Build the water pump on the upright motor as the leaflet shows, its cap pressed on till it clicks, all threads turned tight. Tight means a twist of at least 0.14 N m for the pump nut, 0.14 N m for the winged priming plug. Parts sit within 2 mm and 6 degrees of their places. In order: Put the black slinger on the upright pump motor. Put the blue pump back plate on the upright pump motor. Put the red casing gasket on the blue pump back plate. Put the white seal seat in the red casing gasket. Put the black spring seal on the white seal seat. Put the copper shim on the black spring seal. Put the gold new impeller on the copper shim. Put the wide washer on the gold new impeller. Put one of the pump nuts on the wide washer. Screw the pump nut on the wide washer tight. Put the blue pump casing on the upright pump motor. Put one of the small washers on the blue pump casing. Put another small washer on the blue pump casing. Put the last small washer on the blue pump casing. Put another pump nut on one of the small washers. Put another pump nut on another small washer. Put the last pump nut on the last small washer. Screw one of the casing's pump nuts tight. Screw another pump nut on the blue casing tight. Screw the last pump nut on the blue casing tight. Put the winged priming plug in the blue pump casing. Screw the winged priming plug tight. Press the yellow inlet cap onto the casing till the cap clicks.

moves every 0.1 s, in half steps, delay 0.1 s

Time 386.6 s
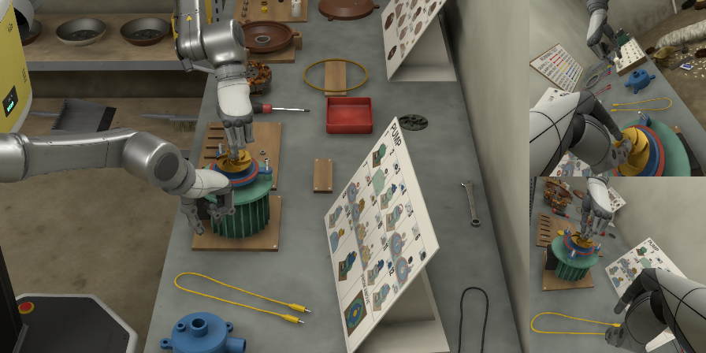C536 R461757564500600500575500566013t515530634i516571635m507547581r489543572e371675507 L469764633501600498472502596005t516465634i517435635m506453580r489457571e437673734

L500502506500440498500i500499500
L498502502500416498500
L496498500498402498500
L496498500498404498500e517538454
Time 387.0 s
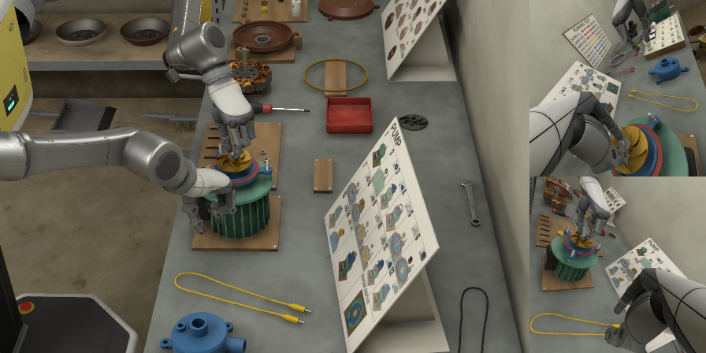C536 R462757565500600500575500566013t515530634i516571635m507547581r489543572e371675507 L469765634502600498430503571007t516466634i517433635m506453580r489456572e440690738

L496500500500424498500
L498500500500448498500
L496500502502472500500
L496500504502490500500
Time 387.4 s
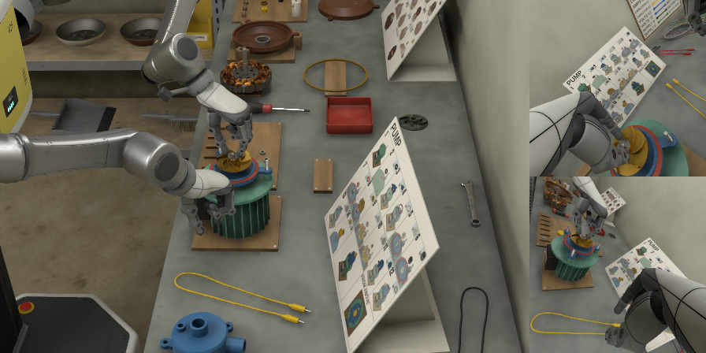C536 R462757564500600500575500566013t515530634i516571635m507547581r489543572e371675507 L469765634503600498404503528007t516466634i517433635m506453580r489456572e442693730

hold
hold
Lt500498500
L500500502t501495500i500503500
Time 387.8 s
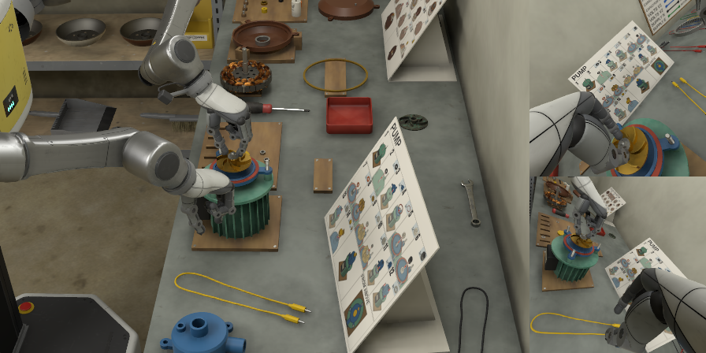C536 R461757564500600500575500566013t515530634i516571635m507547581r489543572e371675507 L469765634503600499404504528006t516466634i517433635m506453580r489456572e442693729

Lt501494500i500504500
L498500502t501495500i500504500
Lt500499500i500501500
L498500502t501485495i502514495m500500498r500500498
Lt503471487i505528487m500500496r500500497
